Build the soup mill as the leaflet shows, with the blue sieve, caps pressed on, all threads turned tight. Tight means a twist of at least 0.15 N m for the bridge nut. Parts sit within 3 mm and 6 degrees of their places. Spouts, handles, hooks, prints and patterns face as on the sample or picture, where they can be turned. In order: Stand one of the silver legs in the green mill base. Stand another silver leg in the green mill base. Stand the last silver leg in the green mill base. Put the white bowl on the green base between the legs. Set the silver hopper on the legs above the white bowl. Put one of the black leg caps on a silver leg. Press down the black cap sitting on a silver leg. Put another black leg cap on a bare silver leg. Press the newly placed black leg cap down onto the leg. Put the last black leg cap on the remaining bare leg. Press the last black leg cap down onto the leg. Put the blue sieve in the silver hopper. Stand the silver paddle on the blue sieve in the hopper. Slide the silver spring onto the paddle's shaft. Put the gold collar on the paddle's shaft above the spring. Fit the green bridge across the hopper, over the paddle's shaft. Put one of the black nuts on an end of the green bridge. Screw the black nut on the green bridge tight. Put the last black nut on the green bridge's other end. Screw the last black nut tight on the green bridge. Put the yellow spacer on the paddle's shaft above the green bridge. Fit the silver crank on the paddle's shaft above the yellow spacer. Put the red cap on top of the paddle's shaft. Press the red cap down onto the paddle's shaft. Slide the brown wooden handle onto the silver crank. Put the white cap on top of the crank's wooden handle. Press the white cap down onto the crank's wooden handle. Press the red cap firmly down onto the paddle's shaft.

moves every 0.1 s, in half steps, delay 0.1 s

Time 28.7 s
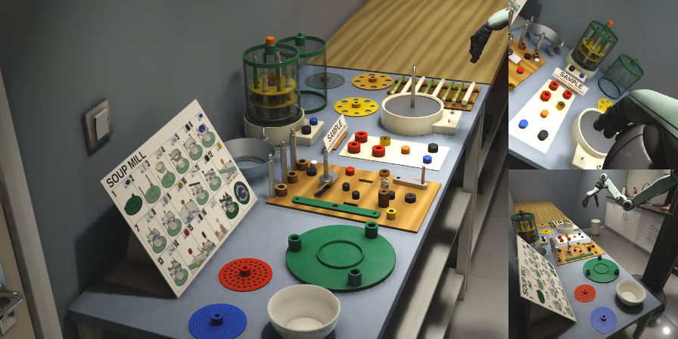C529 R650693730500600500414500550115t519487648i527625649m505626650r484626645e681681646

hold
B504500500
B515500500
B528500500
B539500500
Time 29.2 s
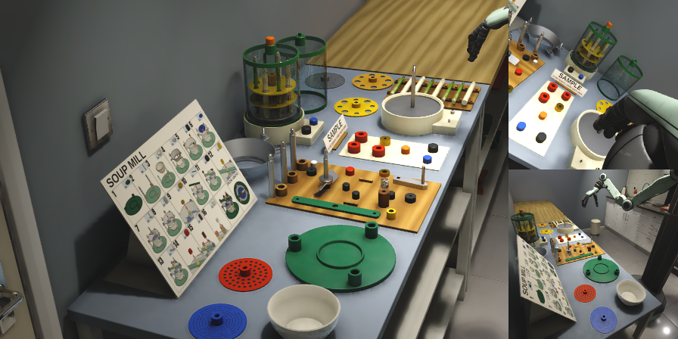C529 R647692732499600500414499551115t519487648i527625649m505626650r484626645e678681648

B546500500
B549500500
B546500500
B540500500
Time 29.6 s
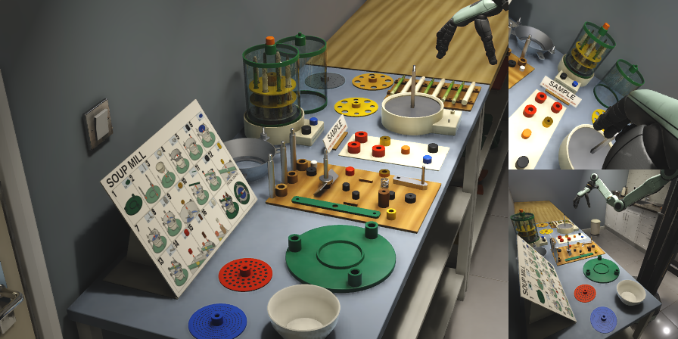C529 R628693743500600500414500550115t519487648i527625649m505626650r484626645e661681658

B529500500
B516500500
hold
hold
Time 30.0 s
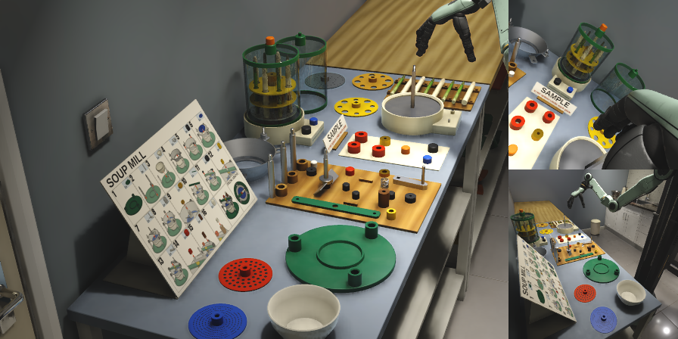C529 R618694749501600500414501550115t519487648i527625649m505626650r484626645e650681664

hold
hold
hold
hold
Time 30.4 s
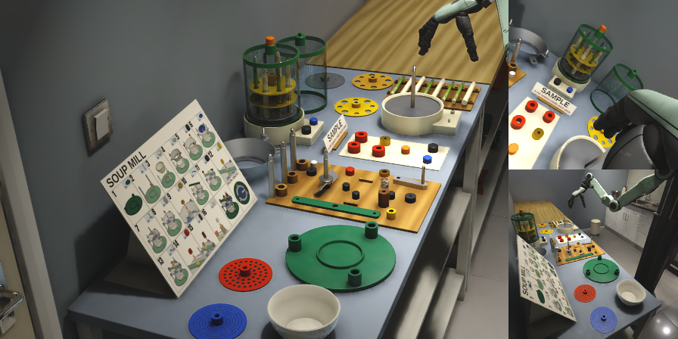C529 R620693748500600500414500551115t519487648i527625649m505626650r484626645e650681664

hold
hold
hold
hold
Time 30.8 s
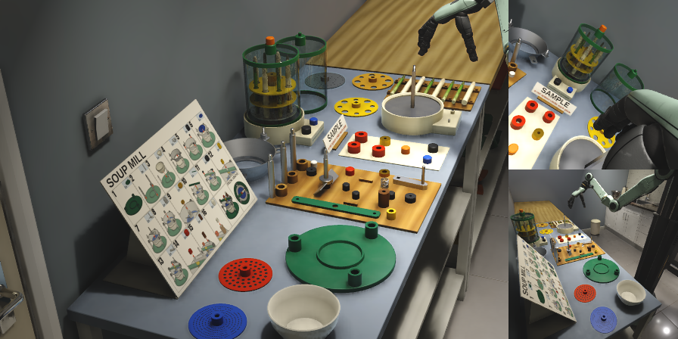C529 R620693748500600500414500551115t519487648i527625649m505626650r484626645e650681664

hold
Ri501500500r500490501
Ri502500500m502500500r500456495
Ri503500500r502427464
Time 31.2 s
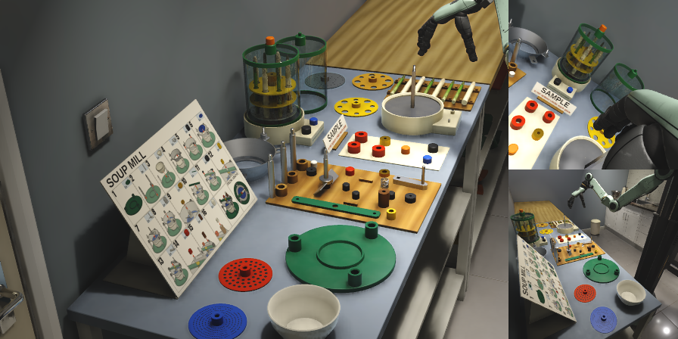C529 R619693748500600500414500551115t519487648i528625649m505626650r484620646e650681664

Rm503500500r503437441
Rr503467446
Rm501500500r501493471
Rr500498490
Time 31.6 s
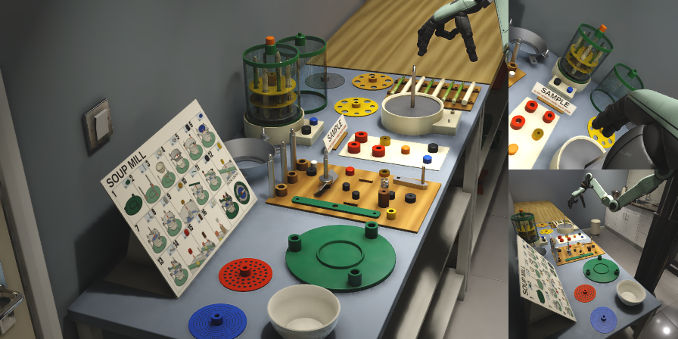C529 R619693748500600500414500551115t519487647i530625649m508626650r486548588e650681664

Rr500500494
R490498493t500503501i500494501m500497500
R471492484t500507501i500491501m500493500r500501497
R447492471t500510501i500488500m500490500
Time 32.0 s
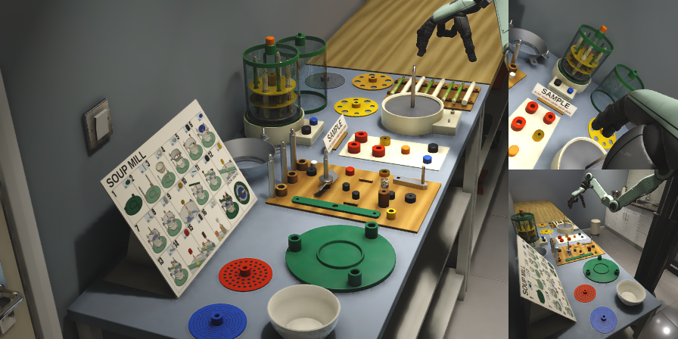C529 R618693747500600500414500551115t520488648i530621650m508624650r486548581e649681664

R424500459t500511500i500489500m500489500
R414508451t500510500i500490500m500489500
R410512449t500510500i500490500m500489500
R410514449t500511500i500489500m500489500
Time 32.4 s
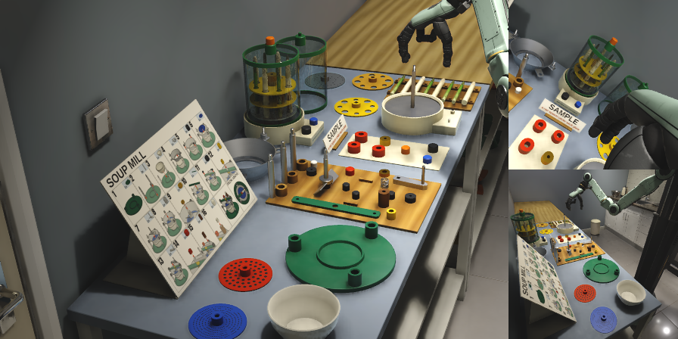C529 R601693738500600500414500551088t520502649i530607650m508611650r486548580e642686660

R411514451t500511500i501489500m500489500
R409516452t500511500i501489500m500489500
R410518449t500510500i500489500m500489500
R410518449t500510500i500489500m500489500
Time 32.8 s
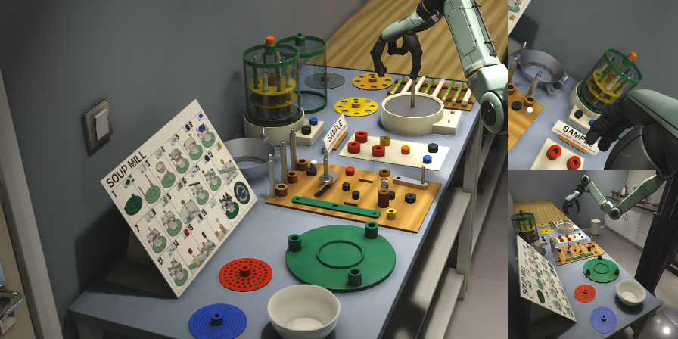C529 R580697727500600500414500551061t520515649i531593650m508597650r486548580e632691652

R411518451501500502500t500509500i500495500m500489500
R411520451t500509500i500495500m500495500
R411520451t500503500m500495500
R410520449t500503500
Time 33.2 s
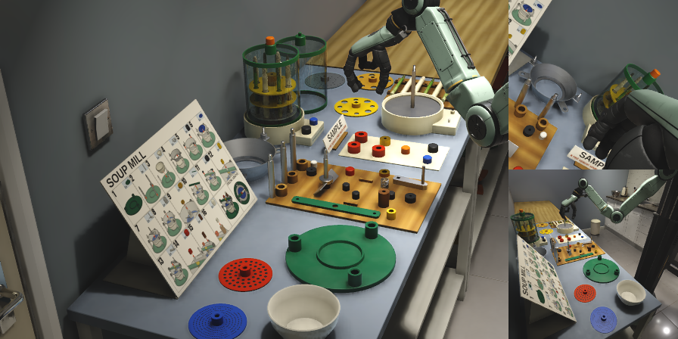C529 R560701716500600501414500551040t520526649i531585650m508586650r486548580e622694644

R411520451i500498500
R411522451t501510498i499495499m500495499r500501498
R412522450t500502500i500501500m500500499r500501500
R411522451i500501500m500501500r500500501
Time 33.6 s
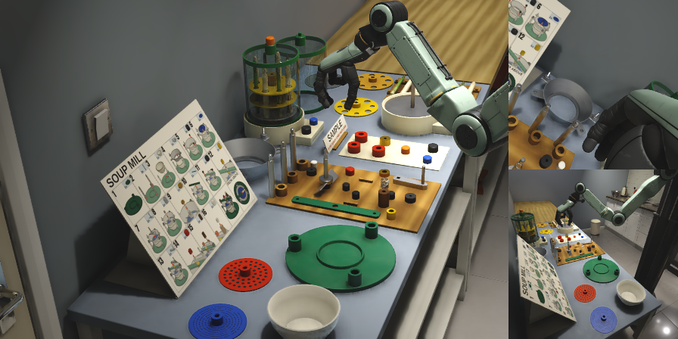C529 R540706705500600500414500551031t520531648i530581650m508581649r486549579e614695638

R411522451
R412524452i500501500
R414526451
R414528451
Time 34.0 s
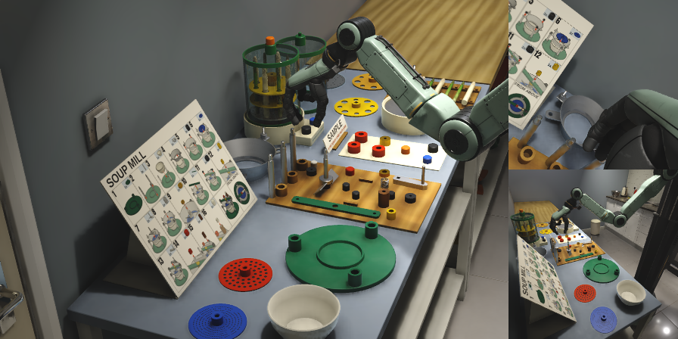C529 R520711695500600500414500551035t520529649i531583650m508583650r486548580e605694632

R414530451502500503500
R424530459
R442532467
R464524481
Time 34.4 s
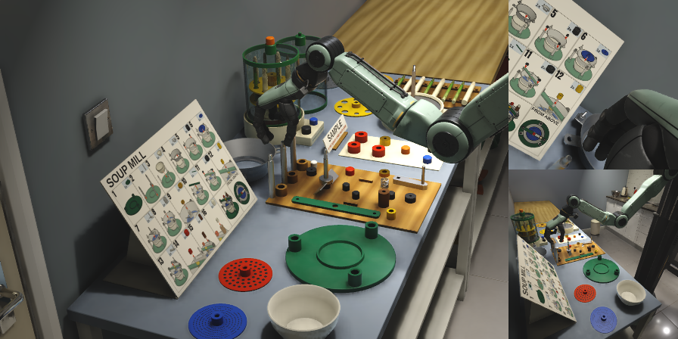C529 R502718685500600501414499551035t520529649i530583650m508583650r486548580e597691627

R487510495
hold
hold
R502500499
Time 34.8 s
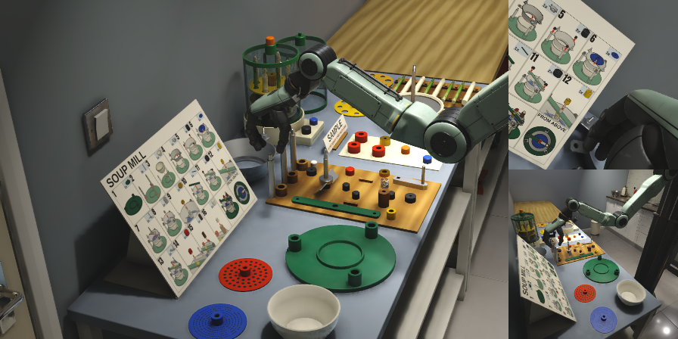C529 R498720683499600501414499551035t520529649i530583650m508583650r486548580e595690625

R500508497t500504500i500497500m500497500
R500520497t500505500i500495500m500495500
R502530499498500501500t500505500
R500536500t500505500i500495500m500495500
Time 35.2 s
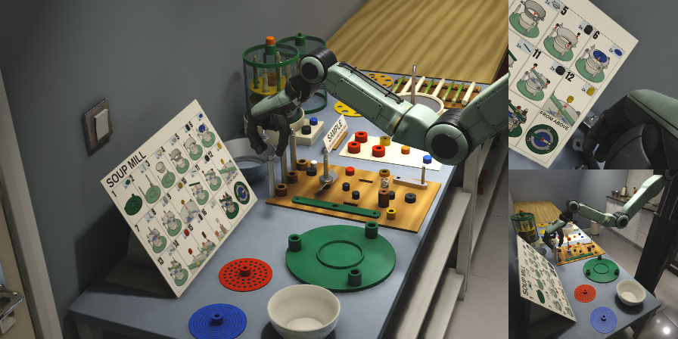C529 R498723683499600501414498551028t520533649i530580650m508580650r486548580e596691625

R500538500t500504500i500495500m500495500
R500534500t500504500i500495500m500495500
R500524500t500504500i500495500m500495500
R500516500t500504500i500495500m500495500
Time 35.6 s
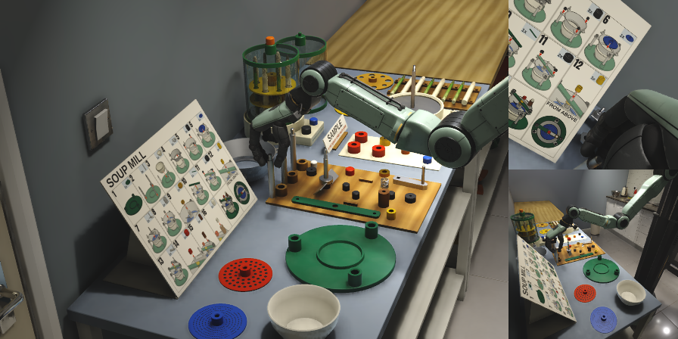C529 R498731683499600501414498551018t520537649i531574650m508574650r486548580e597693624

R502510499t500504500i500495500m500495500
Rt499505500i500495500m500495500
R500500500t499505500i500495500m500495500
Rt500501499i500499499m500499499
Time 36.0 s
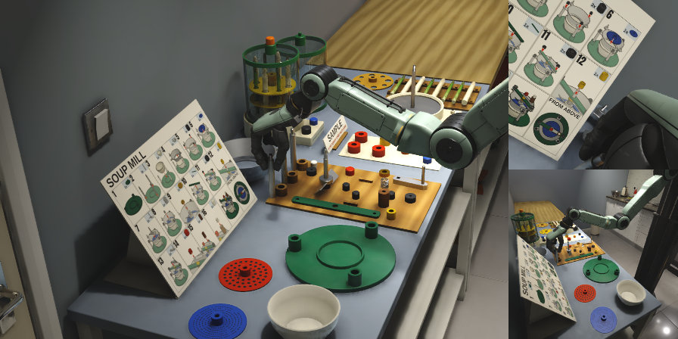C529 R499733683498600501414498551009t520541649i531569650m508569650r486548580e598693623

Rt501505498i500498499m500498498r500500498
Rt501507497i499498499m500498498r500500496
Rm500497499
Ri499497499r500500496
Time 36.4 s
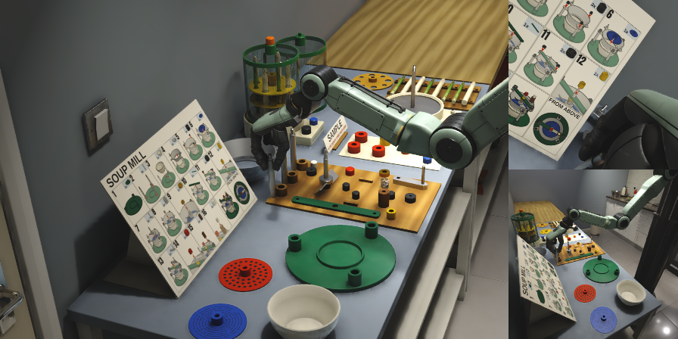C529 R498733683498600501414498551007t520542648i531569650m508569650r486548578e598693623

Rr500500497
R500492500t500505499r500500497
R500482500r500501497
R500470497
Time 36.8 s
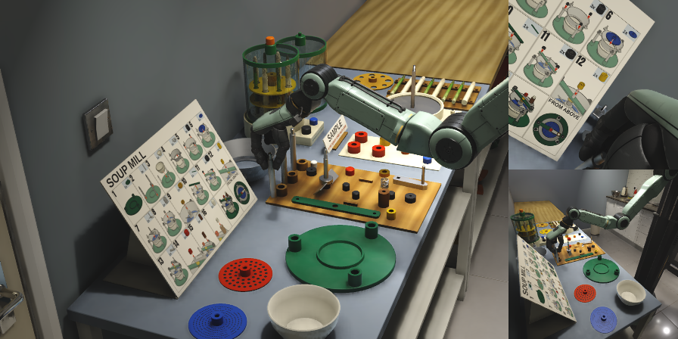C529 R499732683498600501414498551007t520542648i531568650m508569650r486548574e598693624

R502456489r500501497
R506454467
R512462435
R519472413r500501498
